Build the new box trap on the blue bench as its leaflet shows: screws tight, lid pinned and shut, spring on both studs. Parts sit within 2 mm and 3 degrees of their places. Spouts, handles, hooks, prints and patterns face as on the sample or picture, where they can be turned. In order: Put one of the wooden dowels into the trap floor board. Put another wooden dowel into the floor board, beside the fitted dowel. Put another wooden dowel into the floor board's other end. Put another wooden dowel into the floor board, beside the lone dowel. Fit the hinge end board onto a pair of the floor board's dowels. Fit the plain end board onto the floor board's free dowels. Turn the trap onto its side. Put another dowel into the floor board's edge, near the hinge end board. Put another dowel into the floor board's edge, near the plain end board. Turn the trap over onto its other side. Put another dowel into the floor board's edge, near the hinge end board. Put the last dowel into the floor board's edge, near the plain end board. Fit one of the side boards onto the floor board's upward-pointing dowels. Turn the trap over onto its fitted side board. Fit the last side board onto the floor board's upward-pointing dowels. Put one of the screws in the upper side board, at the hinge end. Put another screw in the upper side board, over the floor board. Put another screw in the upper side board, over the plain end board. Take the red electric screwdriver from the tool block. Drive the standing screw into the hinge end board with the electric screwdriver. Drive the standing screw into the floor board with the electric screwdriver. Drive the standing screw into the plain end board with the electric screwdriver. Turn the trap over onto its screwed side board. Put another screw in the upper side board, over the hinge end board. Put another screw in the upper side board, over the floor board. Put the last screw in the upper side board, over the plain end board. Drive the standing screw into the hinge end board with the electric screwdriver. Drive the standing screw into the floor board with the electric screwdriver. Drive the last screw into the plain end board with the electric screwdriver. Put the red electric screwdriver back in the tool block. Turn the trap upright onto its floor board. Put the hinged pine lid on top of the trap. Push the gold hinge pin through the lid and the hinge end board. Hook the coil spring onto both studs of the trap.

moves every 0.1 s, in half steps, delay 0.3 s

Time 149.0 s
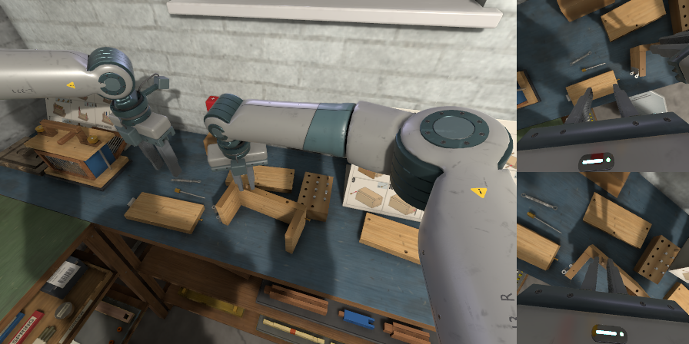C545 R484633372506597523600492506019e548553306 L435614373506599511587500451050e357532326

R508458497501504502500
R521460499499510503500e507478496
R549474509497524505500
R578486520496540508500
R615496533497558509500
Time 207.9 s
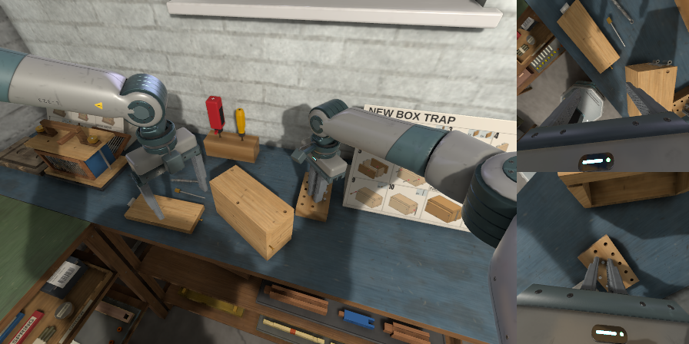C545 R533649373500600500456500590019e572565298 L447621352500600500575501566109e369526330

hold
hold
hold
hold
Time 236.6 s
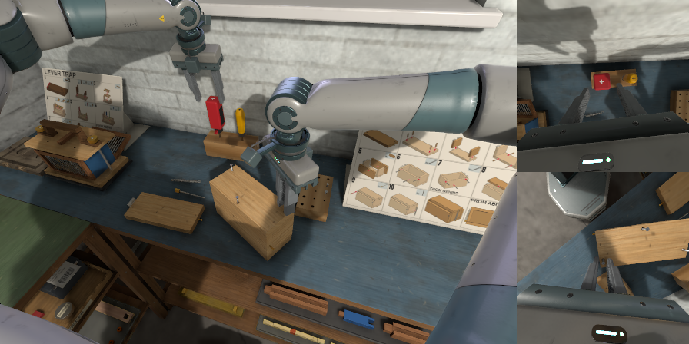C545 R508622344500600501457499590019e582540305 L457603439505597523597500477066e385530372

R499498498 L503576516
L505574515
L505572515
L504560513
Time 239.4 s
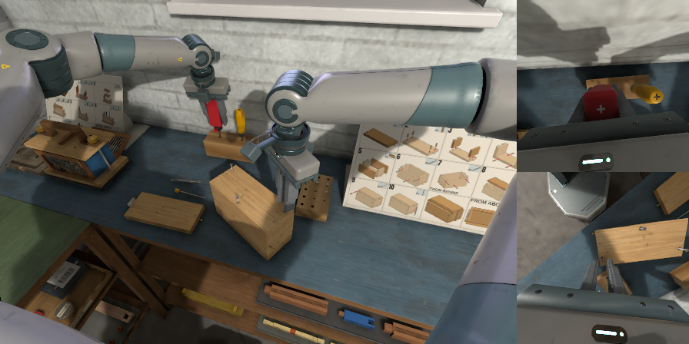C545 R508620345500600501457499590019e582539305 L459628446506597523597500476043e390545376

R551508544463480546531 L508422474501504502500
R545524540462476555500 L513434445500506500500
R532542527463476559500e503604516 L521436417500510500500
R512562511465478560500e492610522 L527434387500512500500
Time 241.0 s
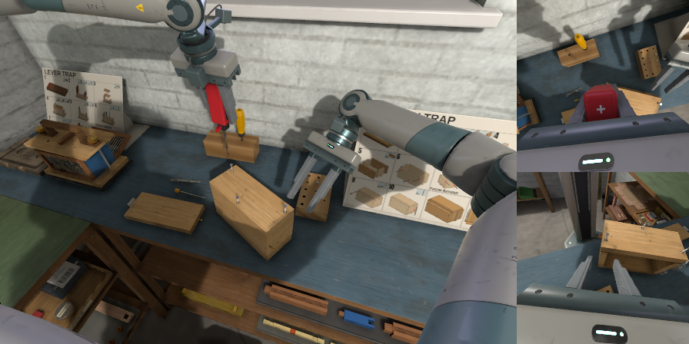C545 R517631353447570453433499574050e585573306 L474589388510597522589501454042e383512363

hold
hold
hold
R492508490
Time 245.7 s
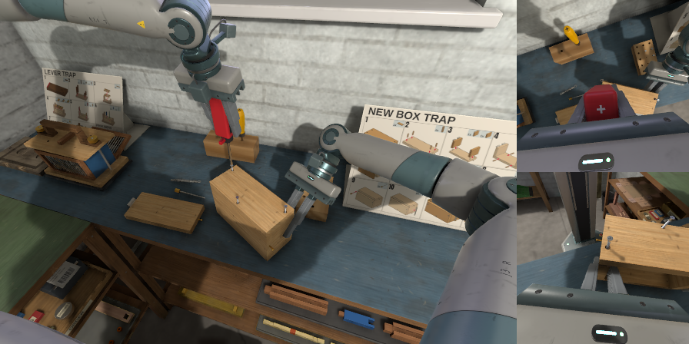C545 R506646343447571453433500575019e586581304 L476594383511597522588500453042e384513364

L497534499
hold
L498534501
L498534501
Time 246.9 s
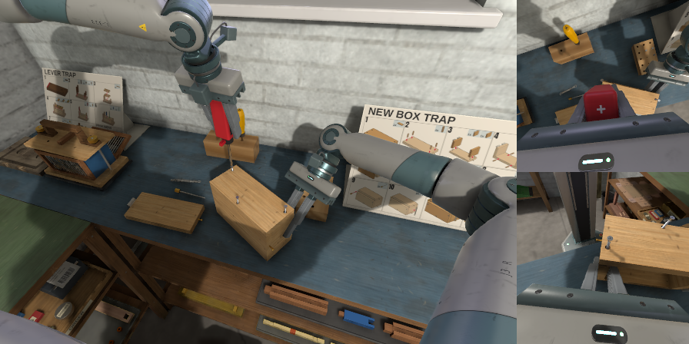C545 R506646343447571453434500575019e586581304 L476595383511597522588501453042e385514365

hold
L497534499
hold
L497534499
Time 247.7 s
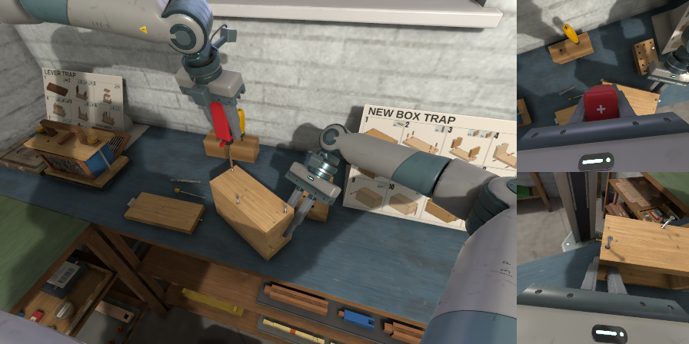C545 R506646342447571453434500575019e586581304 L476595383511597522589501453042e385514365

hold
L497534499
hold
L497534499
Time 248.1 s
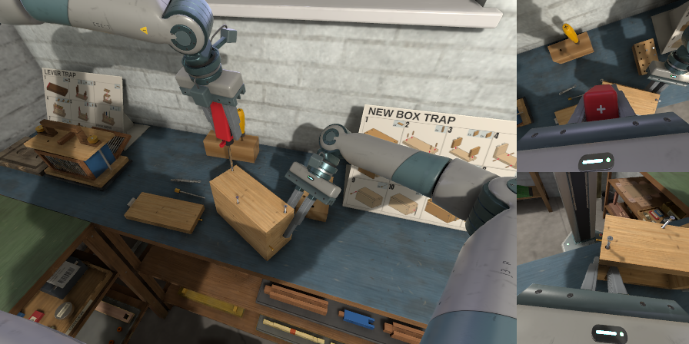C545 R506646342447571453434500575019e586581304 L476596383511597522589500454042e385514365

Le504514507
L498534501
L498534501
L498534501
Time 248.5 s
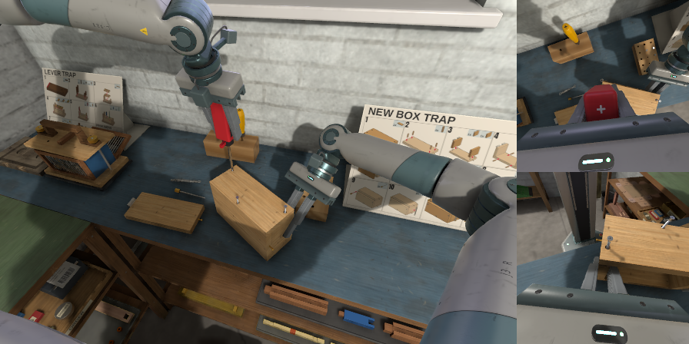C545 R506646342447571453434500575019e586581304 L476596383511597522589501454042e385515365

hold
L497534499
L497534499
L497534499
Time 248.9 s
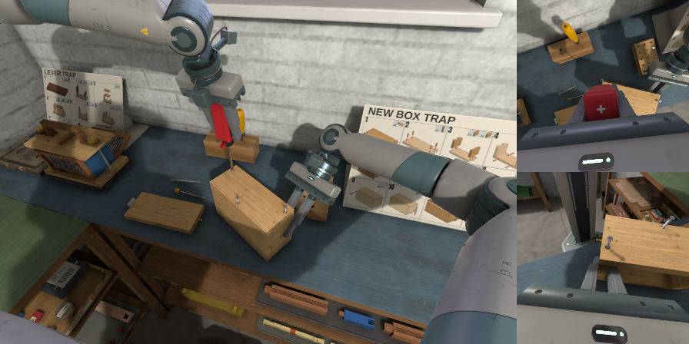C545 R506646342447571453434500575019e586581304 L476596383511597522589500454042e385514365

hold
L498534501
hold
hold
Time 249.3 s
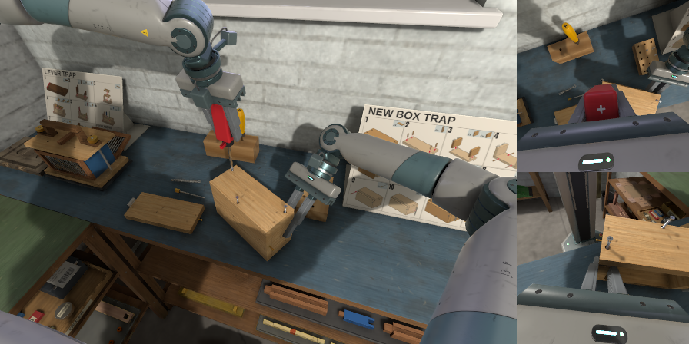C545 R506646342447571453434500575019e586581304 L476597383511597522589501454042e385514365

hold
L497532499498504501500
hold
hold
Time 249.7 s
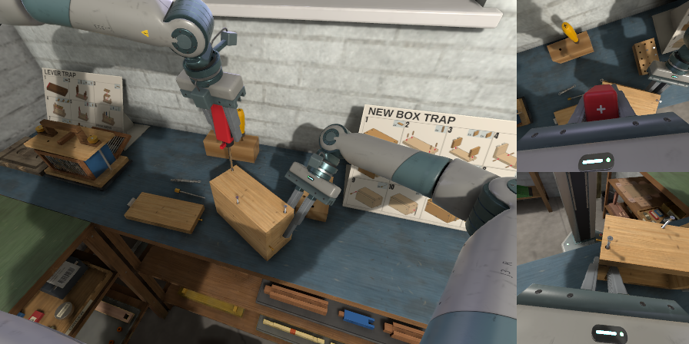C545 R506646342447571453434500575019e586581304 L476597383511597522589500454042e385514365

hold
L497532499
hold
L497532499
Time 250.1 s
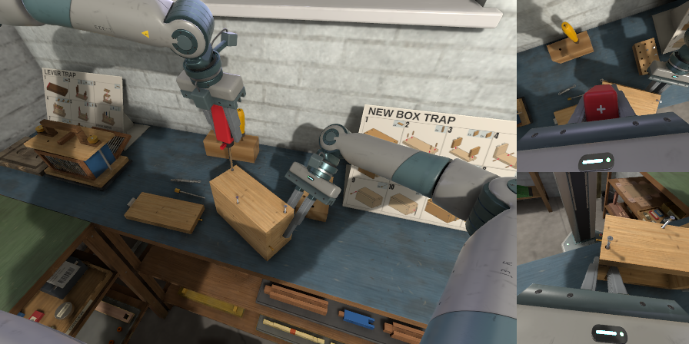C545 R506646342447571453434500575019e586581304 L476597383511597522589500454042e385514365

L497532499
L497534499
hold
hold
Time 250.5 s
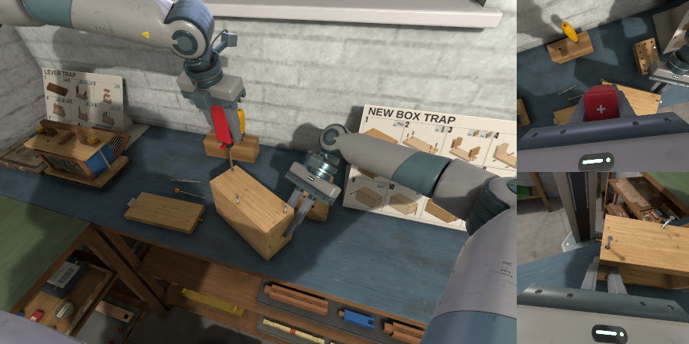C545 R506646342447571453434500575019e586581304 L476598383511597522589500454042e385515365

hold
L496534499
hold
L496534499
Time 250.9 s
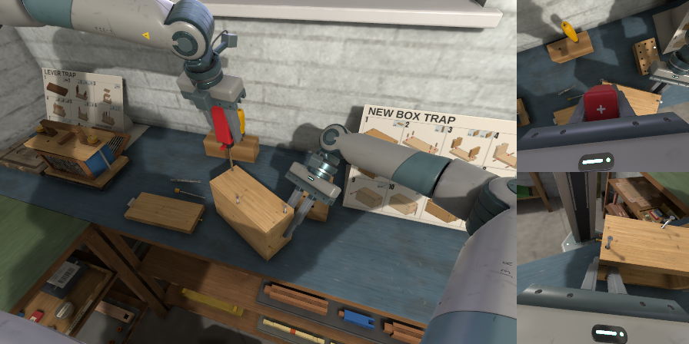C545 R506646342447571453434500575019e586581304 L476598383511597522589501454042e385515365

L497534499
hold
L497534499
hold
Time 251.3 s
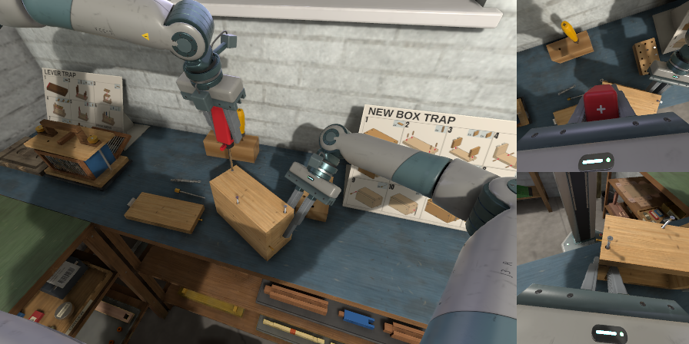C545 R506646342447571453434500575019e586581304 L476598383511597522589500454042e385515365

hold
hold
hold
hold
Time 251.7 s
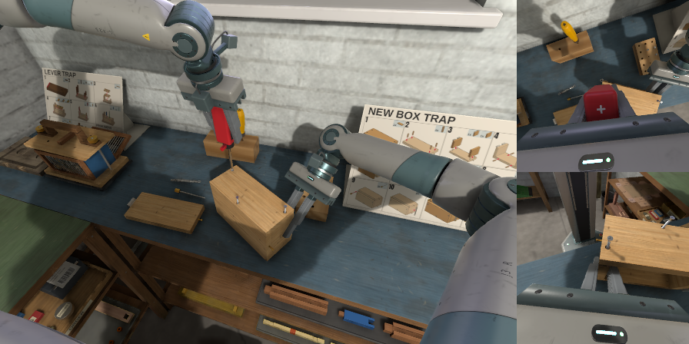C545 R506646342447571453434500575019e586581304 L476598383511597522589501454042e385515365

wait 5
L497518499
L497502499
L497472499
L497444497e496478489
L499434484e499468484
L502444463e505468484
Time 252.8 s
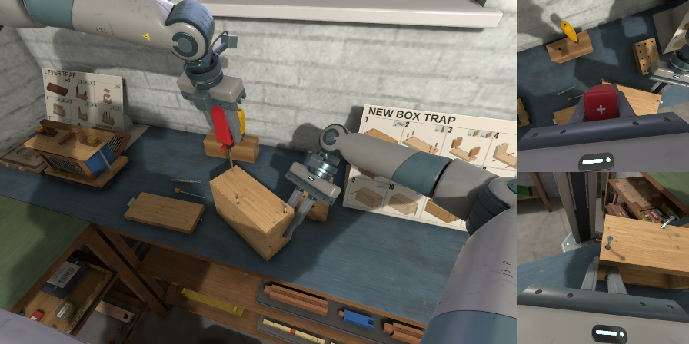C545 R506646342447571453434500575019e586581304 L476598383511597522589500454042e385515365

L510470429e516472484
L515488402e526470483
L520498379e536466482
L520500373e542466480
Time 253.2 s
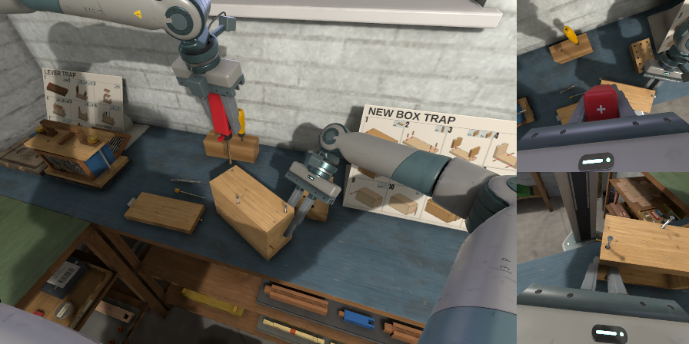C545 R506646343448571453433500574019e586581304 L476590382511597521588500452042e384511363

L515500394e539474483
L510500423e530484488
L504500456e516494497
Le509500501
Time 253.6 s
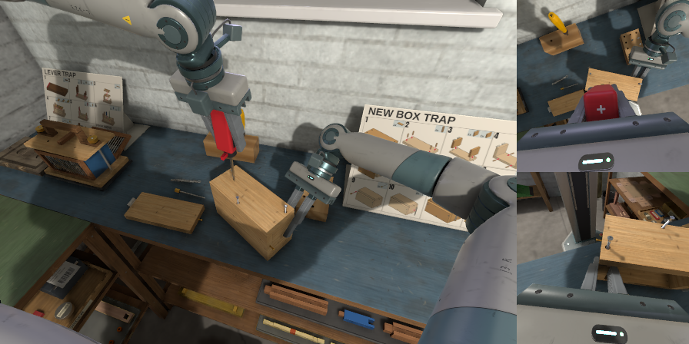C545 R506646343448571453433500574019e586581304 L479589361511597522588501452042e389504359

hold
hold
hold
hold
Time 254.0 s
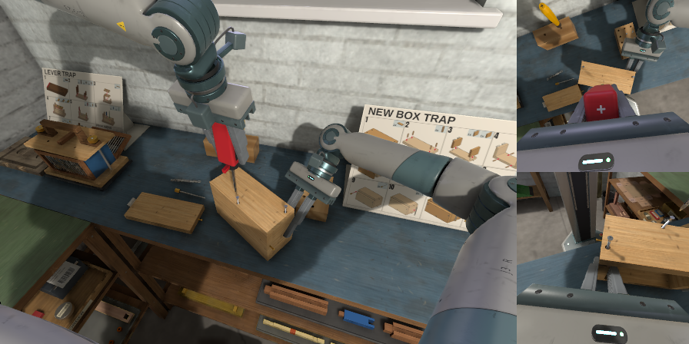C545 R506646343448571453433500574019e586581304 L480589354511597521588500452042e393502357

hold
hold
L497500499
hold
L497498499
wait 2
L497504499
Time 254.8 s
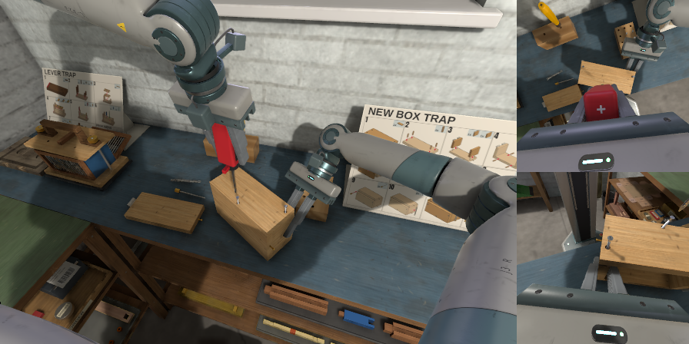C545 R506646343448571453433500574019e586581304 L480589354511597521588500452042e393502357

L499512498
L499516498
L499516498
L499514498
L497512499
hold
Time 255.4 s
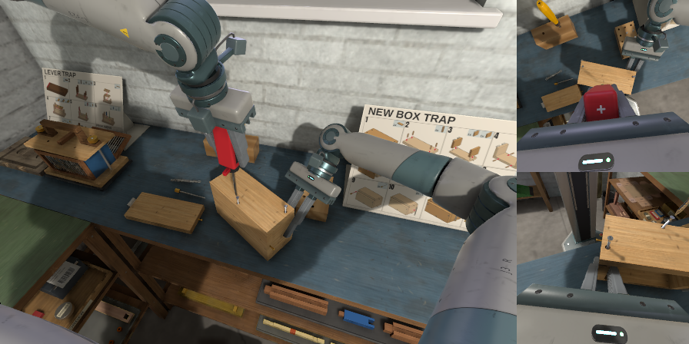C545 R506646343448571453433500574019e586581304 L481592354511597521588500452042e393503358

hold
hold
hold
hold
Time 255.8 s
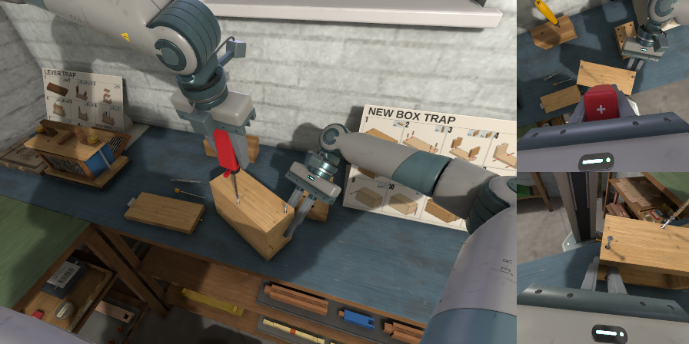C545 R506646343448571453433500574019e586581304 L481592354511597521588500452042e393503359

hold
hold
L497512499
L497518499
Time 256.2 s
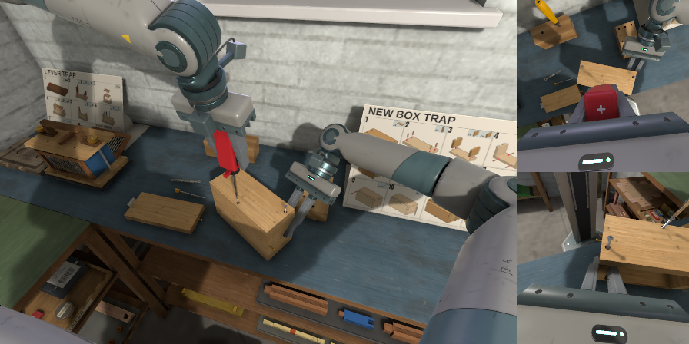C545 R506646343448571453433500574019e586581304 L481593354511597521588500453042e394503359

L497524499
L497530499
L496532499
L496534501
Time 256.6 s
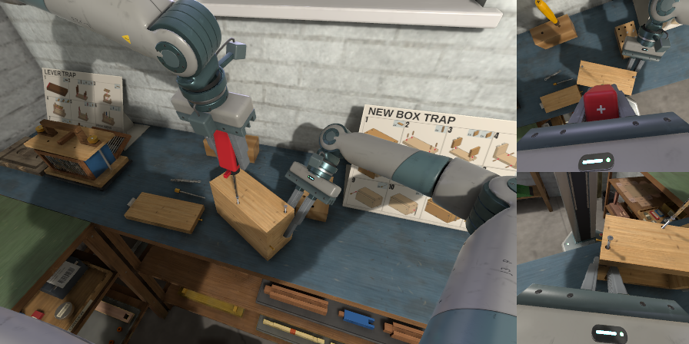C545 R506646343448571453433500574019e586581304 L481593354511597521588500453042e394504359

L496534501
hold
L496534501
hold
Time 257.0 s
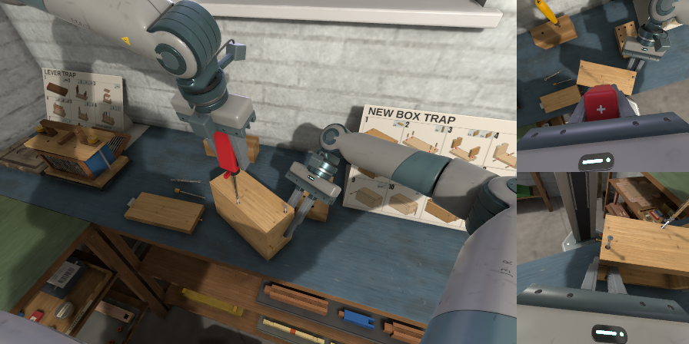C545 R506646343448571453433500574019e586581304 L481593354511597522588500453042e394504359

L496534501
hold
hold
L496534501
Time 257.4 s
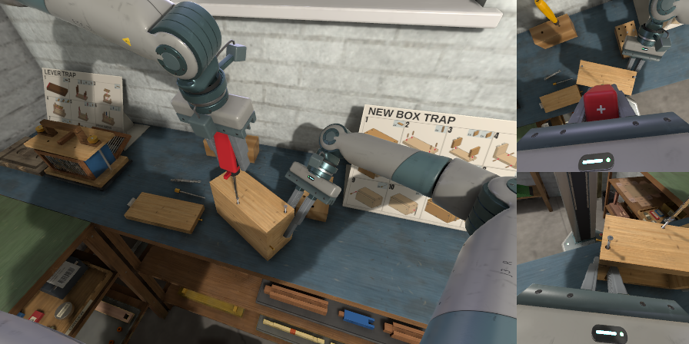C545 R506646343447571453433500574019e586581304 L481594354511597521588500453042e394504359

hold
hold
L496534501
hold
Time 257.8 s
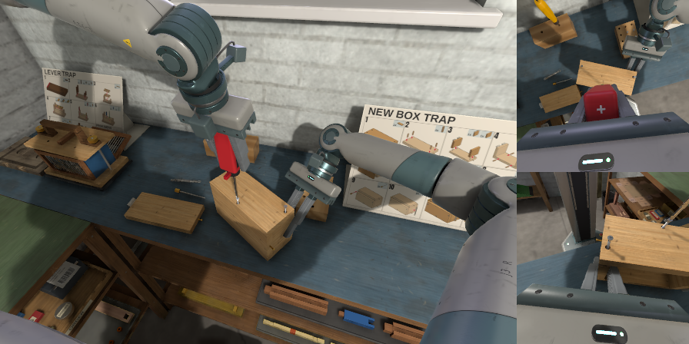C545 R506646343447571453433500575019e586581304 L481594354511597521588500453042e394504359

hold
hold
L496532501
L496532501
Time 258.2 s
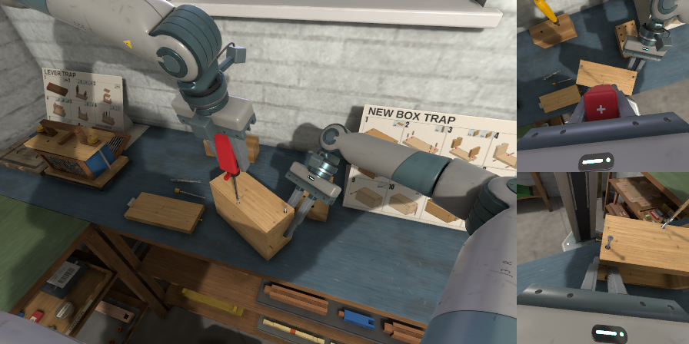C545 R506646343448571453433500575019e586581304 L481594354511597521588500453042e394505359

L496532501
L496532501
L498532501
L498532501
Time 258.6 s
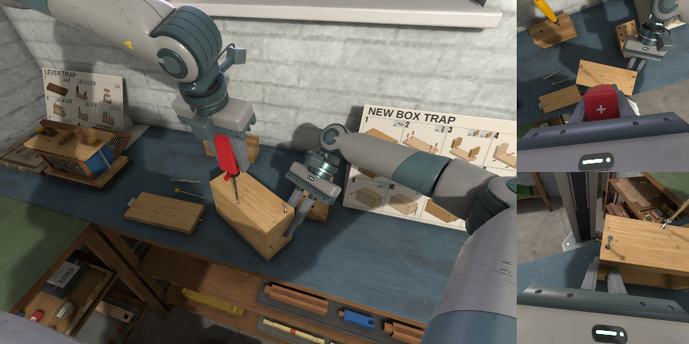C545 R506646343447571453433500575019e586581304 L481595354511597521588500453042e394505359

L496532501
L496532501e505514509
L496532501e505514509
L496532501e505514509
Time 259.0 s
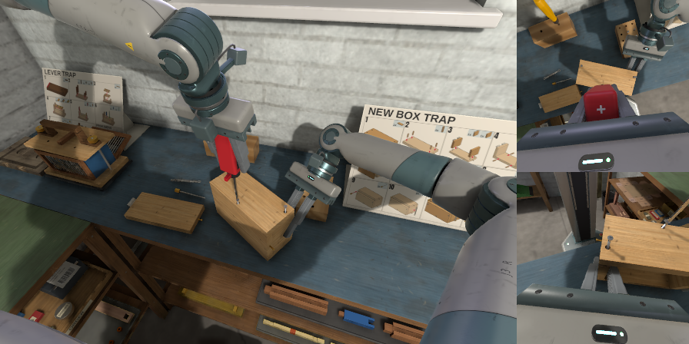C545 R506646343447571453433500575019e586581304 L481595354511597521588500453042e395505360

L496532501e506516511
L496532501e506516511
L496532501e506516513
L496532501e506518513
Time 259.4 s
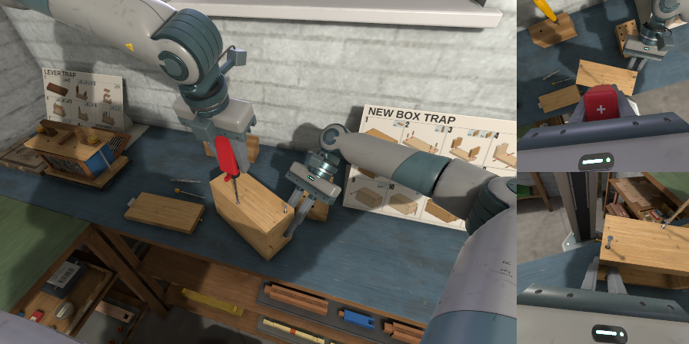C545 R506646343447571453433500575019e586581304 L481595354511597521588500453042e395505359

L496532501e506518513
L496532501e506518511
L496532501e506518511
L496532501e506518511
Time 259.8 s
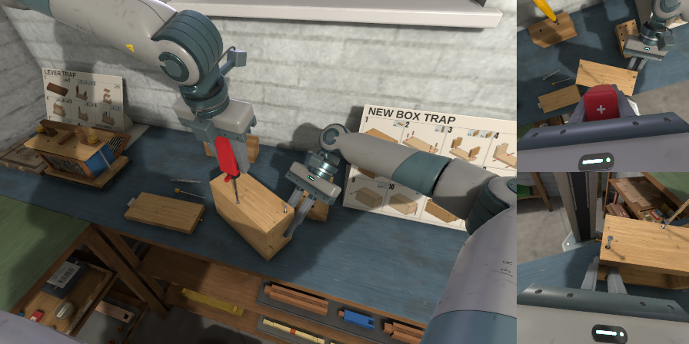C545 R506646343447571453433500575019e586581304 L481596354511597521588500453042e395505359

L496532501e506518513
L496534501e506518513
Le506516513
hold
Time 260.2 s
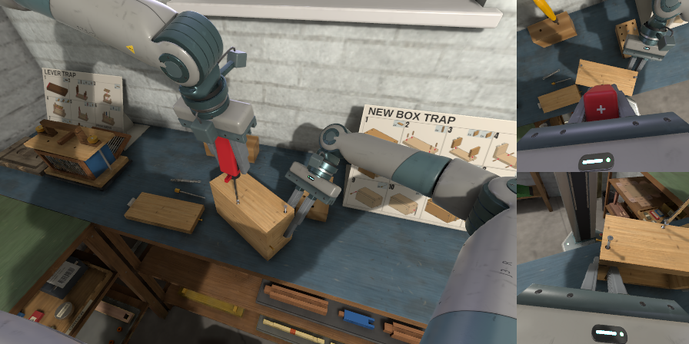C545 R506646343447571453433500575019e586581304 L481596354511597521589500454042e395505359

hold
L496534501
L496534501500504500500
hold
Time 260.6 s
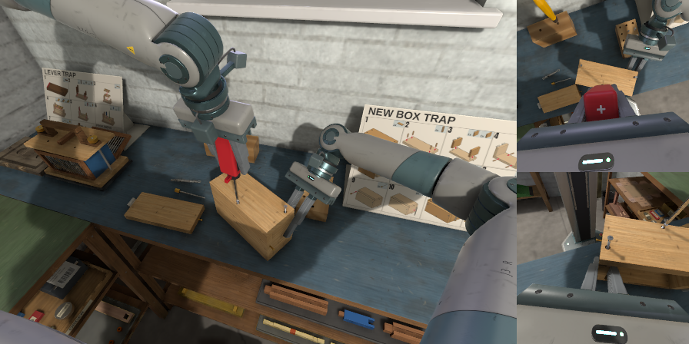C545 R506646343447571453433500575019e586581304 L481596354511597521589500454042e395505360

hold
L498534501
hold
hold
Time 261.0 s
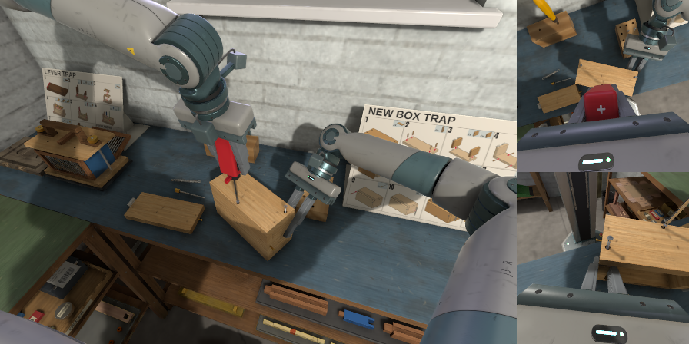C545 R506646343447571453433500575019e586581304 L481597354511597521589500453042e395505360

hold
hold
hold
L496530501
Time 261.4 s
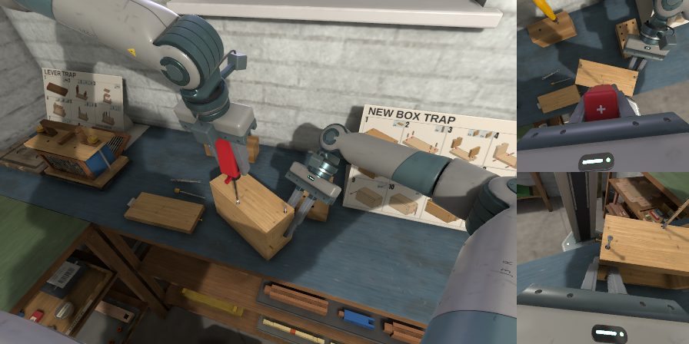C545 R506646343447571453433500575019e586581304 L481597354511597521589500454042e395505360

hold
hold
L496530501
L498532501
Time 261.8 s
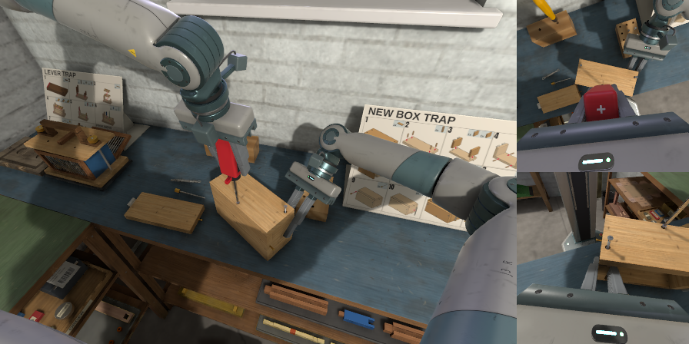C545 R506646343447571453433500575019e586581304 L481597354511597521589500454042e395505360

hold
hold
L498532501
hold
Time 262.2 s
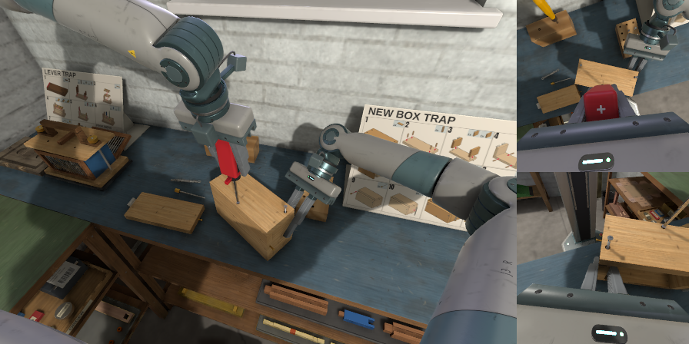C545 R506646343447571453433500575019e586581304 L481598354511597521589500454042e395505360

L496532501
L496532501
L496532501
hold
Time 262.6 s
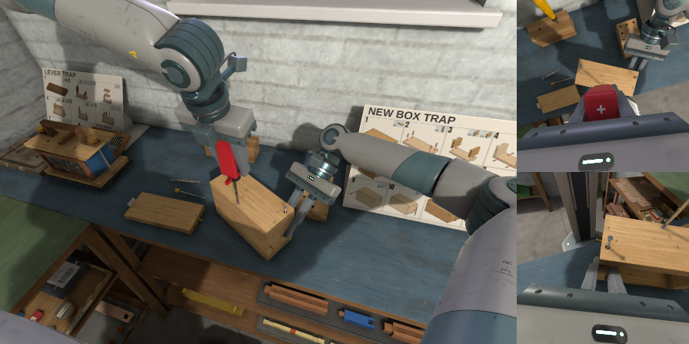C545 R506646343447571453433500575019e586581304 L481598354511597521589500454042e395505360

L498532501
L498534501
hold
hold
